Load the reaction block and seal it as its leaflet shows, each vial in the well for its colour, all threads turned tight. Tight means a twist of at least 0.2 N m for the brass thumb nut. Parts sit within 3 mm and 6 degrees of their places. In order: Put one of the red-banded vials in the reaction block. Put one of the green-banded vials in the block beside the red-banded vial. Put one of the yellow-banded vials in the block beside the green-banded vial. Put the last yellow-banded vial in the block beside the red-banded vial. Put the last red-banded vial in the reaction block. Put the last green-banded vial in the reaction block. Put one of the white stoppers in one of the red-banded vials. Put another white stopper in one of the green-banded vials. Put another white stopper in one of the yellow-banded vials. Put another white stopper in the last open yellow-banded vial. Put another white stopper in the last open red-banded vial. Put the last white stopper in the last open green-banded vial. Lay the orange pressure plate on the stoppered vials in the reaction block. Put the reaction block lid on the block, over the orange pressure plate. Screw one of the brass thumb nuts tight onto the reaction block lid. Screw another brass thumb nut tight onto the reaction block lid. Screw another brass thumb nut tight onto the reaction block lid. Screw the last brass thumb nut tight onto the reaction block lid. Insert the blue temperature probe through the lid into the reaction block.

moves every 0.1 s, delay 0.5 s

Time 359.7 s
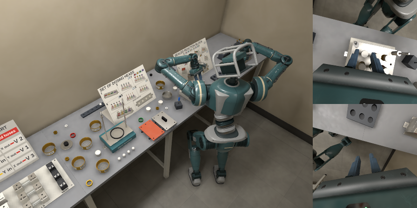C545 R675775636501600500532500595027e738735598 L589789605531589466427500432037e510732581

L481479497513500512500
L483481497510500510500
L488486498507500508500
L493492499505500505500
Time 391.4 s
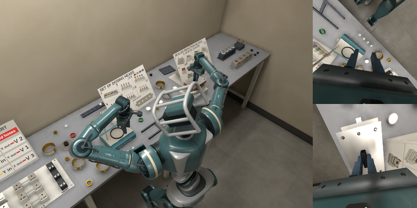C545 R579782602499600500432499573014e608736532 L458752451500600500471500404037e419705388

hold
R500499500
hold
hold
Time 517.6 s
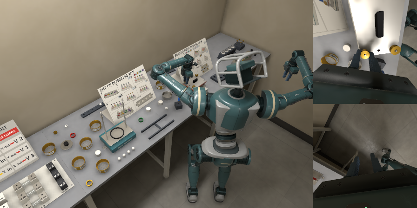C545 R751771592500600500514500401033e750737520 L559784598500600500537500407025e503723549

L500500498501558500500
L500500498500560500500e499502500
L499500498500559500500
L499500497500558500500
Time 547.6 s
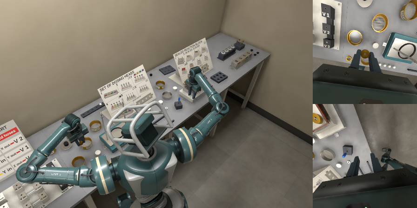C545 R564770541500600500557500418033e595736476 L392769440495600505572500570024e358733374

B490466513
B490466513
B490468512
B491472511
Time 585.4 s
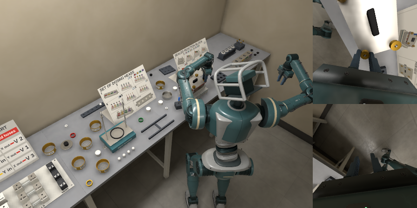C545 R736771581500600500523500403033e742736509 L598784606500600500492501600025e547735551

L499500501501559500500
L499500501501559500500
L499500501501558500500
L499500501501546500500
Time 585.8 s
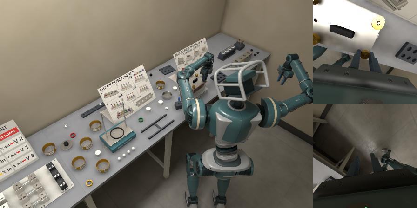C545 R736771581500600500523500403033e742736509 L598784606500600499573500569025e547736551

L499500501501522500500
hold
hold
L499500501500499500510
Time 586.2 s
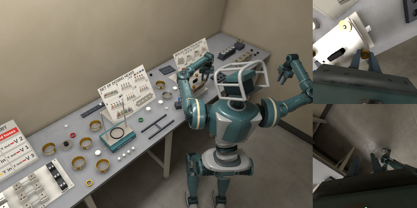C545 R736771581500600500523500403033e742736509 L598784606500600499599500488025e547736551

L499500501500499500508
hold
hold
L501499500500496500500
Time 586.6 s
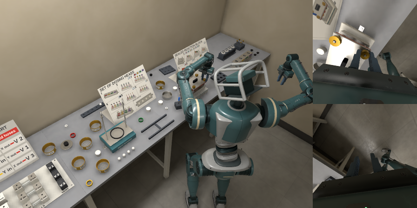C545 R736771581500600500523500403033e742736509 L598784606500600500585500448024e547737551

L501500500500476500500
L501500500500454500500
L500500500500444500500
L500500499499442499500
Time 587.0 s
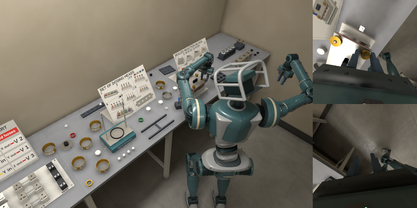C545 R736771581500600500523500403033e741736509 L597784606500600499586500448032e547737551

L500500500499441499500
L500500500499441500500
L500500500500442500500
L500500500500441500500
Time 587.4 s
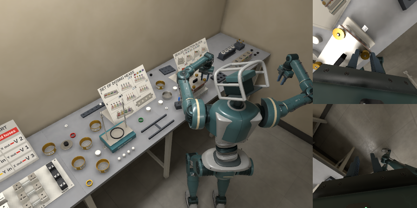C545 R736771581500600500523500403033e742736509 L597784606500600500598500482032e547736551

L500500500499441500500
L500500500499441500500
L500500500499441500500e501495500
L500500500500441500500
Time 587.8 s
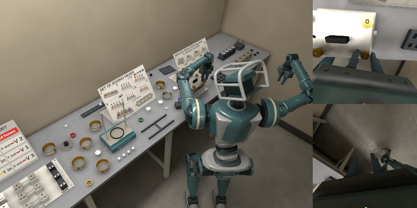C545 R736771581500600500523500403033e742736509 L597784606500600499577500564032e547736551

L500500500500441500500
L500500500499441500500
L500500500499441500500
L500500500500441500500
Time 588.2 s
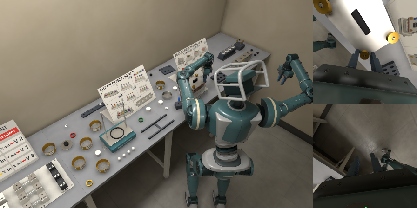C545 R736771581500600500523500403033e742736509 L597784606500600500499500600032e547736551

L500500500500442500500
L500500500499441500500
L500500500499442500500
L500500500500441500500
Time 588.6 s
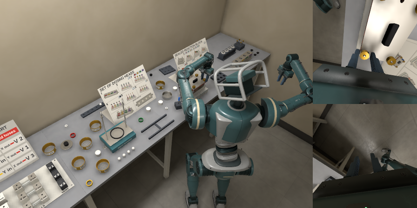C545 R736771581500600500523500403033e742736509 L597784606500600499422500562032e547734551

L500500499500441500500
L500500499499442500500
L500500500499441500500
L500500500499441500500
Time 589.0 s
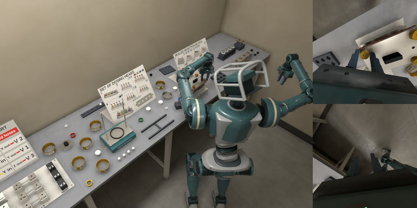C545 R736770581500600500523500403033e742736509 L597784606500600500402500479032e547734551

L500500500499442500500
L500500500499446500486
L500500500500465500500
hold
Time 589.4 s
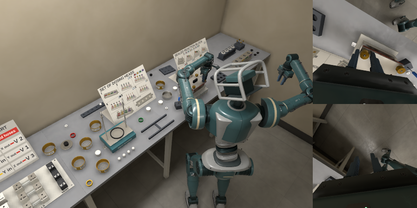C545 R736770581500600500523500403033e742736509 L597784606500600500455500411032e546733551

hold
L500500500500504500500
L500500500500524500492
L500500500501547500500
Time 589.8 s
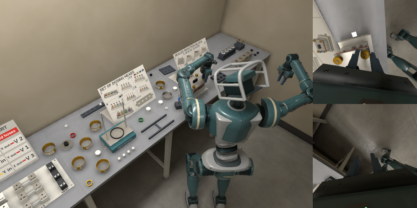C545 R736771581500600500523500403033e742736509 L597784606500600499538499407028e547732551

L500500500501557500500
L500500500501559500500
L500500500501559500500
L500500500501559500500
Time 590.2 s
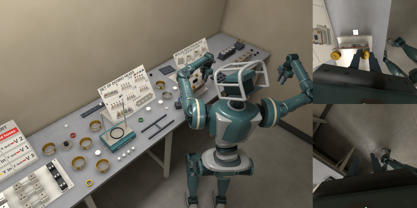C545 R736771581500600500523500403033e742736509 L597784606500600500546500411025e547732551

L500500500501559500500
L500500500501560500500
L500500499501559499500
L500500499501559499500
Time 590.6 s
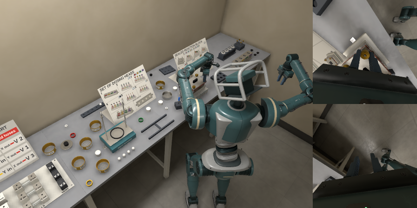C545 R736771581500600500523500403033e742736509 L597784606500600499471499404025e547733551

L499500499501559500500
L499500499501559500500
L499500499500558500500
L499500499500559500500
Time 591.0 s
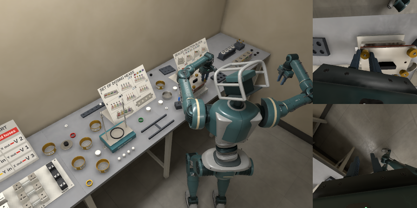C545 R736771581500600500523500403033e742736509 L597784606499600499407499463025e547734551

L499500499500559500500
L498500500501558500500
L498500500501559500500
L498500500501559501500
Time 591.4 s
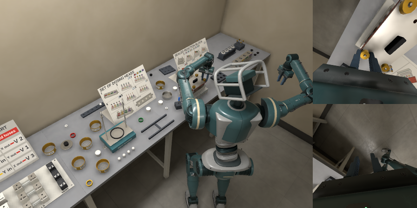C545 R736771581500600500523500403033e742736509 L598784606500600500413500549025e546735551

L498500500501559501500
L498500500501559500500
L498500501501558500500
L499500501501559500500
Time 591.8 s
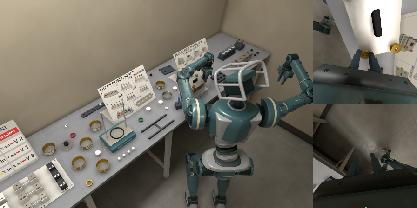C545 R736771581500600500523500403033e742736509 L598784606501600499482501598025e547736551

L499500501502558500500
L499500501502559500500
L499500500501559500500
L499500500500556500500
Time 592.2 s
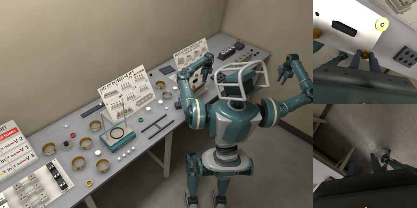C545 R736771581500600500523500403033e742736509 L598784606500600499565501576025e547736551

L499500500500535500500
L500500500500492500500
L500500500500481500504
hold
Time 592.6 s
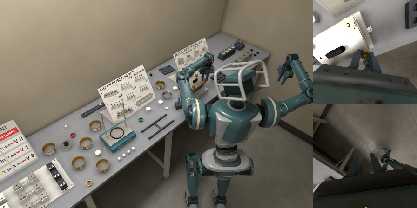C545 R736771581500600500523500403033e742736509 L598784606500600500600500499025e546737551

hold
L500500500500498500504
L500500500500498500510
hold
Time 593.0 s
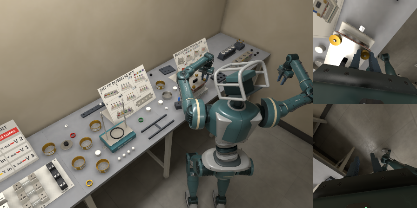C545 R736771581500600500523500403033e742736509 L598784606500600500591500460024e547737551

hold
L500500500500500500500
L500498500
L500487500
L498476498500500500496
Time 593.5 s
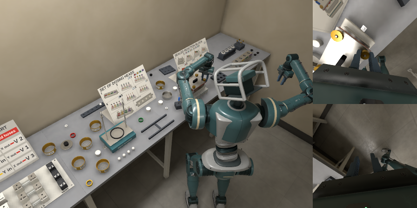C545 R736771581500600500523500403033e742736509 L598784606500600500594500465028e546737551

L487476489500498500500
L475483479500496500500
L465491471500495500500
L460497466500495500500
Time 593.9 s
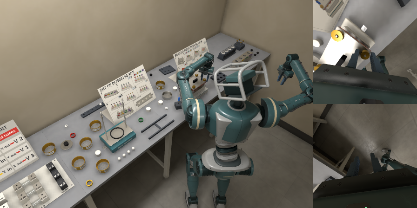C545 R736771581500600500523500403033e742736509 L597784606500600500594500465034e546737551

L458500464499494500500
L458501464499493499500
L458501463499493500500
L458500463499494500500
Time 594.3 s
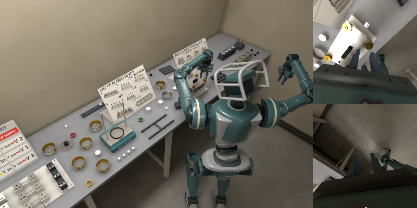C545 R736771581500600500523500403033e742736509 L592775601500600500595500468030e539732549

L458500464499494500500
L458502464499493500500
L461508466499494500500
L465514469499496500500e471505462
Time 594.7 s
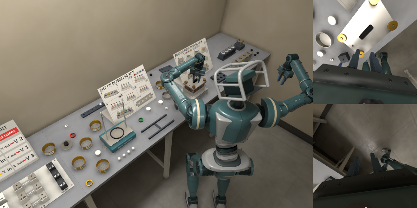C545 R736771581500600500523500403033e742736509 L575774586500600501597500476030e516734540

L474518478499498501500
L485516487
L493510494
hold
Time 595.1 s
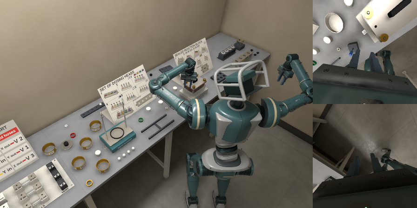C545 R736771581500600500523500403033e742736509 L557774570501600501599500486030e498736525

L500501499
hold
L500502500
L499511502
